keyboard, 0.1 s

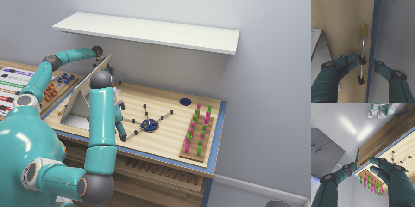R -132 646 670, 13 99 9, -52 -1 86, 31, tips 0 -24 146, 12 24 147, -12 23 147. L -323 937 1522, 21 96 17, 34 -23 91, 30, tips 0 24 146, 12 -23 147, -12 -23 147. Base. Camera 975, 0 60 80, 100 0 0

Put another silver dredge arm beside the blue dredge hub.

-
